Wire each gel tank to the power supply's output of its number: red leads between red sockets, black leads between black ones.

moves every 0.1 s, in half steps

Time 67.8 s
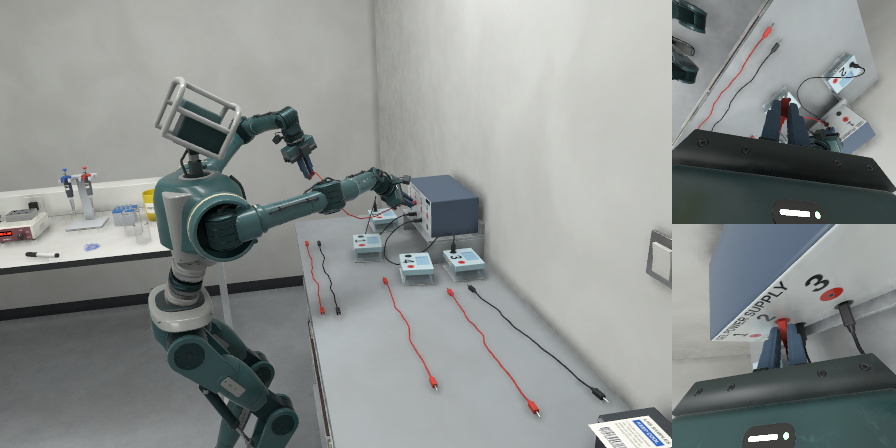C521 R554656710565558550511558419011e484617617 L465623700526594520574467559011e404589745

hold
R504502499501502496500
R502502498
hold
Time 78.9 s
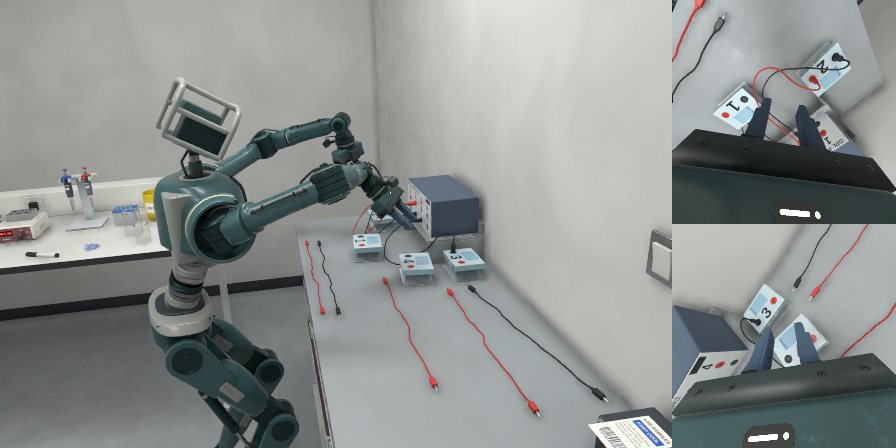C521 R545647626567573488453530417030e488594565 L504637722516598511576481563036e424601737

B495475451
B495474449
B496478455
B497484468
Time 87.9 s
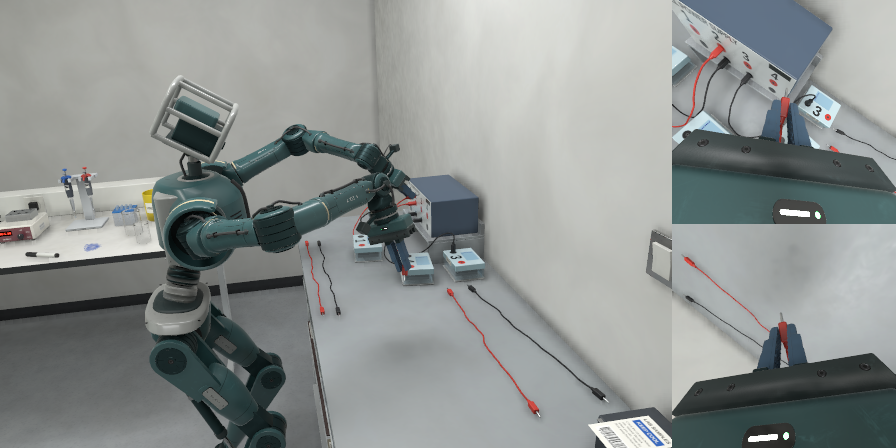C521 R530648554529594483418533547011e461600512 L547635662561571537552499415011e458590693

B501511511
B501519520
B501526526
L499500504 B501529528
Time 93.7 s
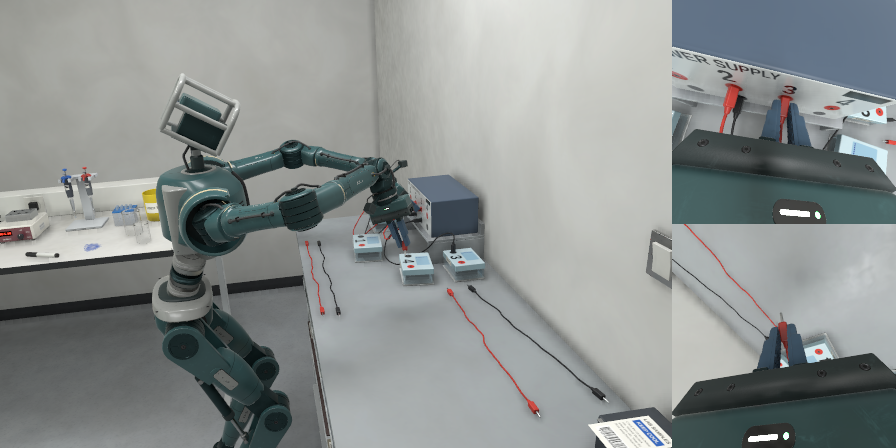C521 R535648593531594487413533536011e471600541 L555657694568572510514501401011e451608721

hold
hold
hold
hold
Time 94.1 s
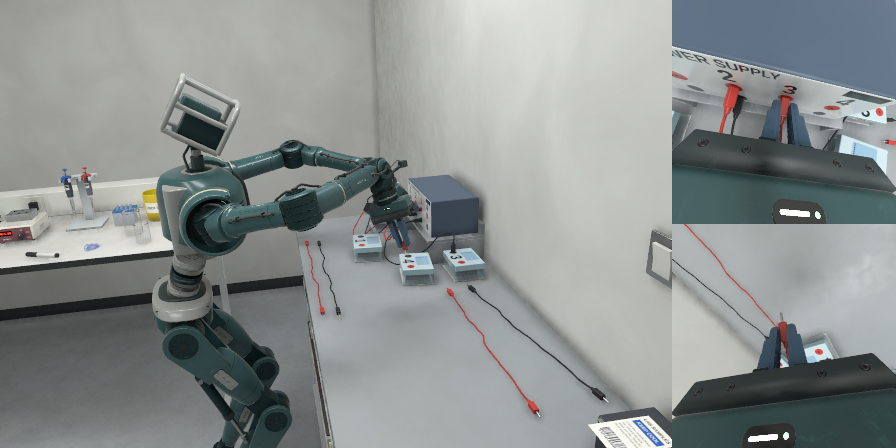C521 R535648593531594487413533536011e471600541 L555657694568572510514501401011e451608721

L502504498
L500504498
hold
hold
L500504498500500502514
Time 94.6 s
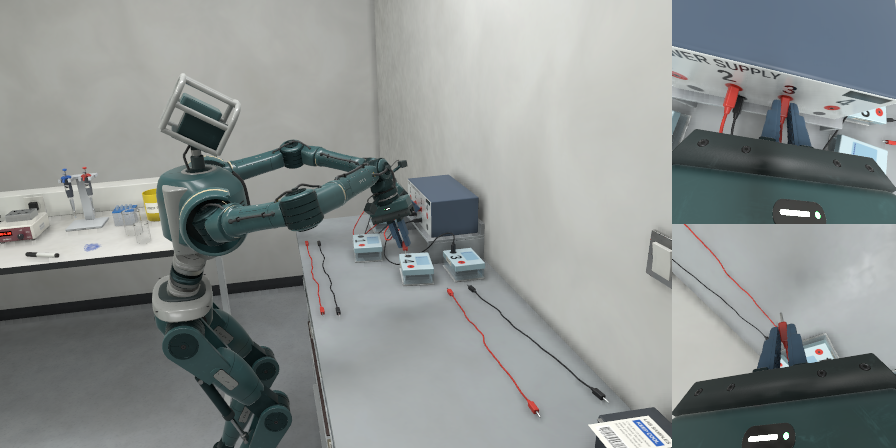C521 R535648593531594487413533536011e471600541 L555657694569572510514501401011e450608722

hold
hold
hold
R502494502502502498500 L496496501
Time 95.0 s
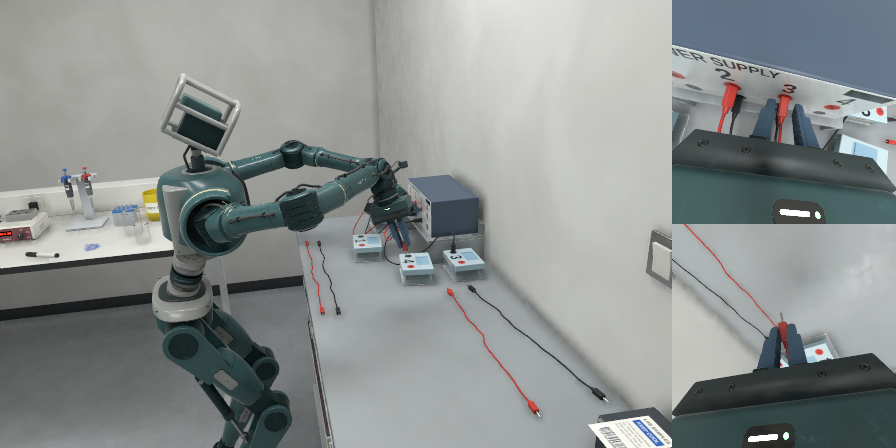C521 R535648593531594487413533536011e471600541 L555658693568573510514500401025e451608721

R512470512511508496500 L480480498
R528446526520516492500 L466458496500494500500
R559452554529522489500 L460432497500478500500
R587474577535524486500 L463414501500462500500e490438480
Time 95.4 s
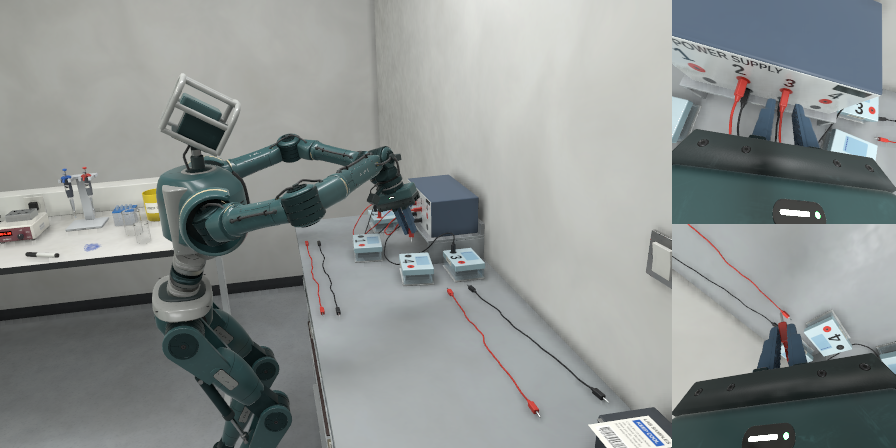C521 R542639599535594497419532550011e473599546 L548648693568572515522501402025e448601724

R601492588537526485500e539504574 L477406506500454500500e498440457
R605498589537528485500e537508582 L482406511500452500505e502452447
R605504591537528485500 L468430529500452500500
R601514588537528485500 L453468546500454500500
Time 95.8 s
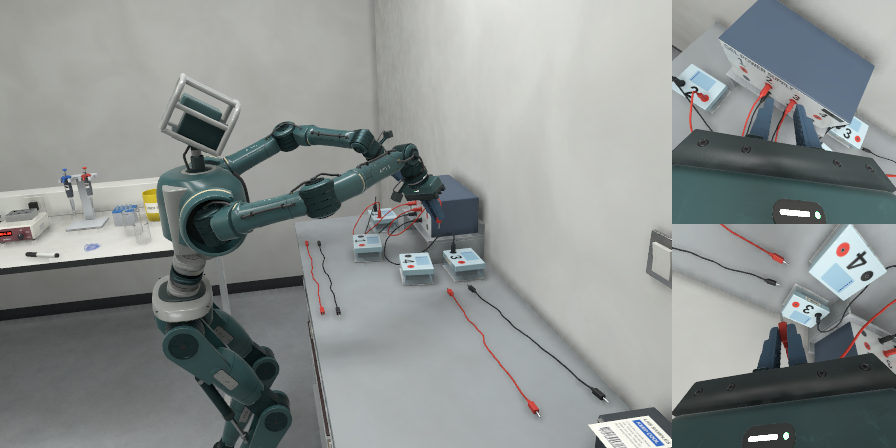C521 R565638618546588514435522573011e482601564 L542629696558572538555500416030e447590716

R588544576536528484500 L462514540500460500500
R569576558536528482500 L480544521502468500500
R543602531536528482500e506558491 L493538507502482502500
R519614510533526486500e502554470 L498512500
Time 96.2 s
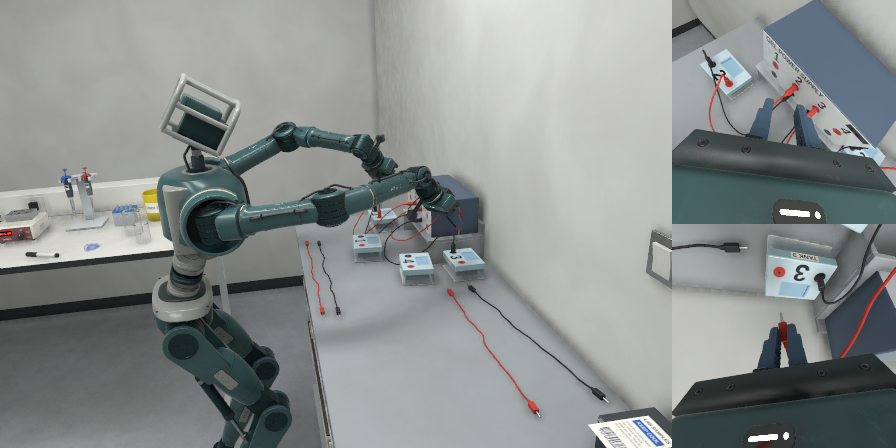C521 R579649630559577524452509587011e486612573 L537634702548571551572501431030e448591715

R502598502522516492500
R498574502
R498542500
hold
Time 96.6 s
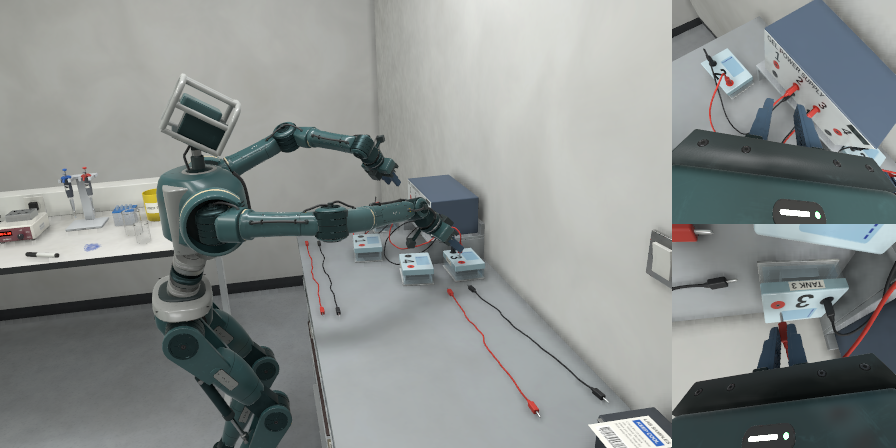C521 R580669631565571528461500592011e486620570 L537635702547572551573501431030e448592715

R498500498500500500500
hold
R500500500
R502504500
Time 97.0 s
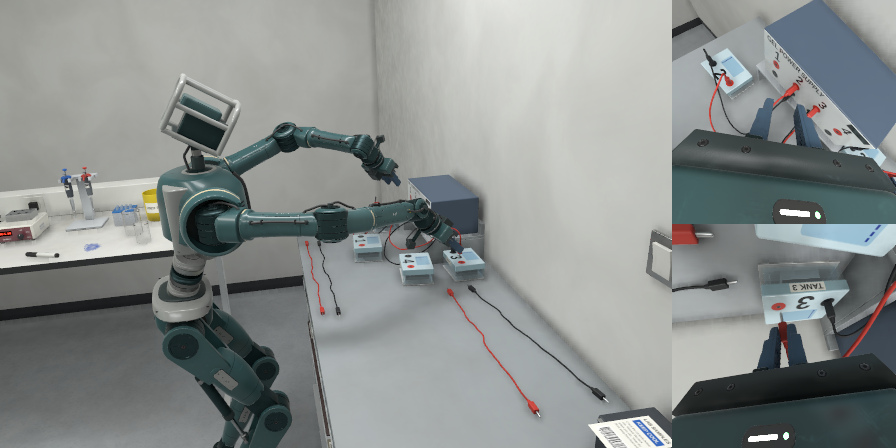C521 R580669631565571528461500592011e486620570 L537635702547572551573501431030e448592715

R502506498
R502508498
R500508498
R500508500
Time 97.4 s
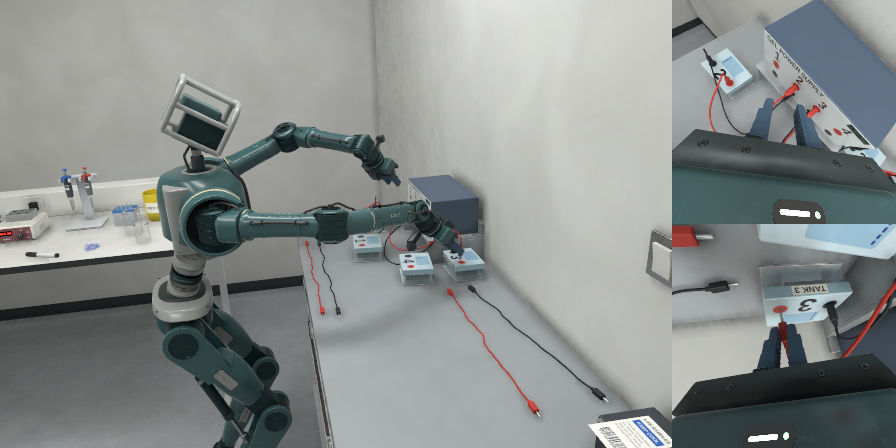C521 R581671630565571528461500592011e486621570 L537635702547572551573501431030e448592715

R500506500
R502506500
R504508501
R506506501
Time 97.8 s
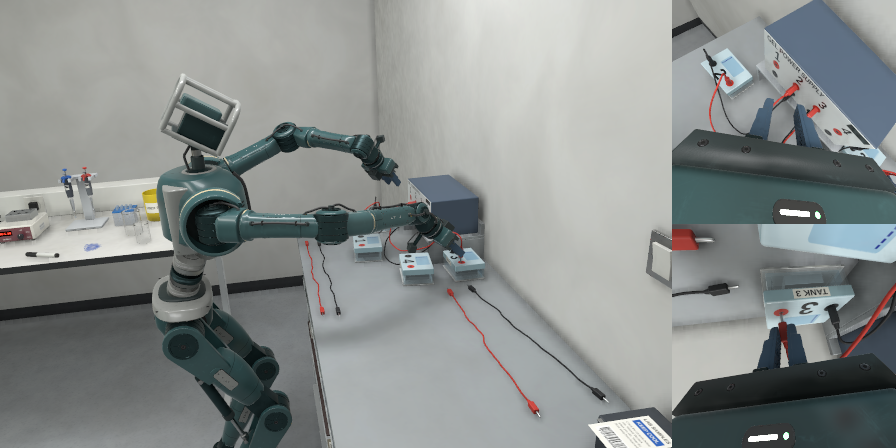C521 R581672630565571528461500592011e486622571 L536635702547572551573501431030e448592715

R506504501
R504504501
R504504501
R502506500
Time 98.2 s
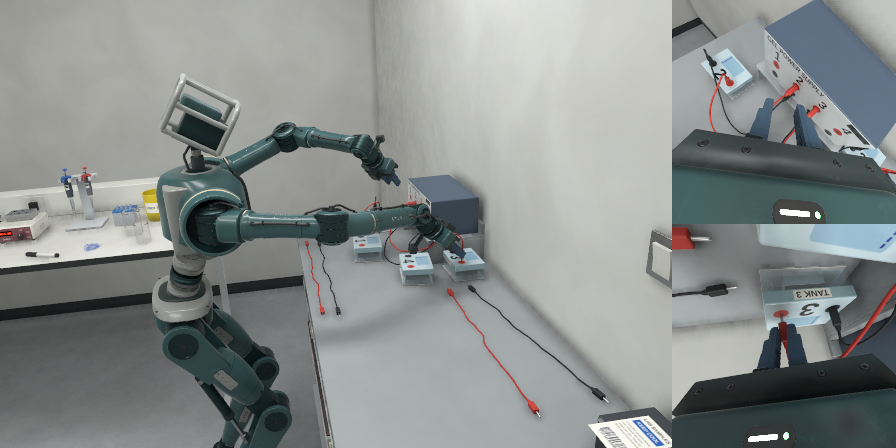C521 R582673631565571528461500592011e486623572 L536635702547572551573501431030e448592715

R500508500
R498512498
R498514498
R498516498
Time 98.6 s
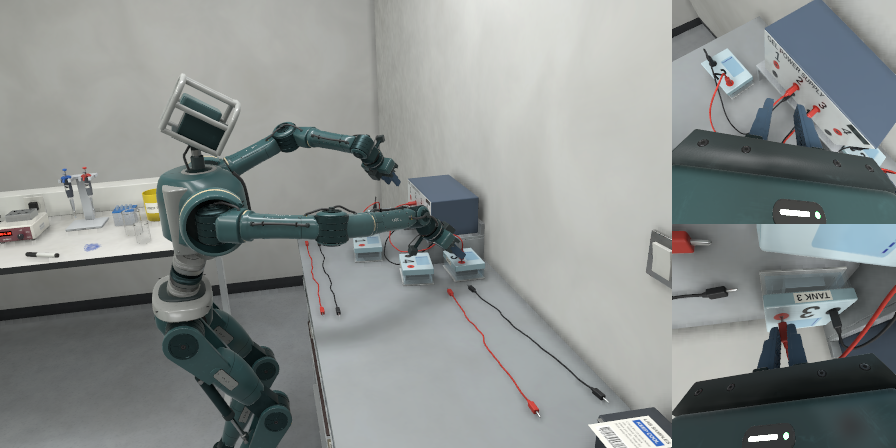C521 R582674631565570528461500592011e486624572 L536635702547572551573501431030e448592715

R498516498
R498518498
R496522497
R496526497497500506500 L502502500
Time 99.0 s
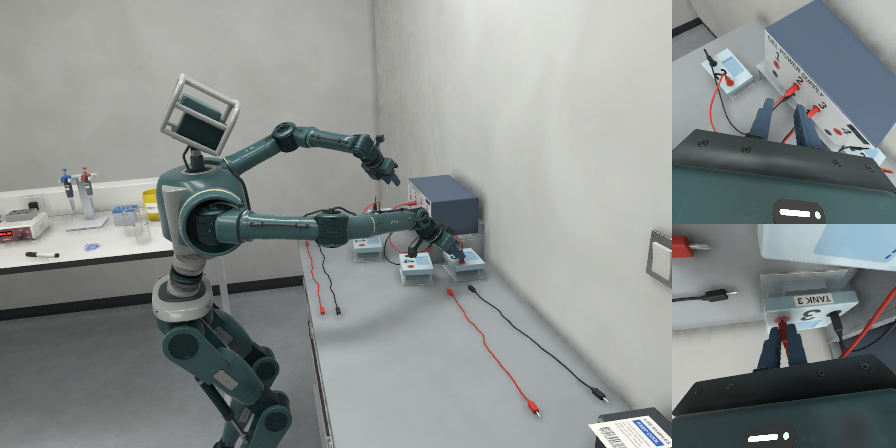C521 R582675631566569528461500592011e486624572 L536634702547572551573501431030e448592715

R496530497
R496530497
R494530497
R494534497
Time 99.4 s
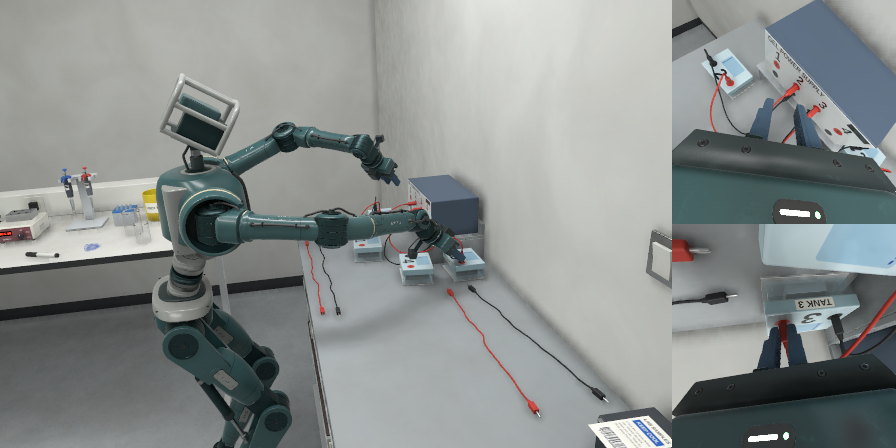C521 R582676631566569528461500592011e486625572 L536634702547572551573501431030e448592715

R494540497496500509500
R494544497
R493550497
R493554497
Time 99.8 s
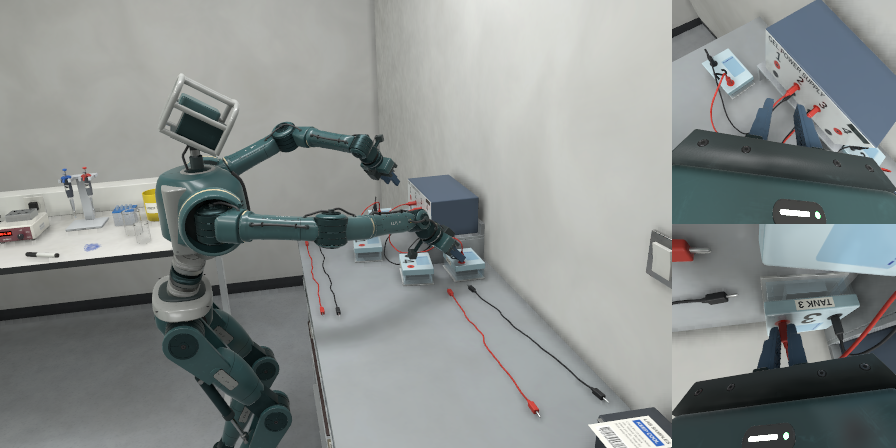C521 R582676631566569528461500592011e486625572 L536634702548572551573501431030e448592715

R504506501500500502500
R504506501500500502500
hold
hold
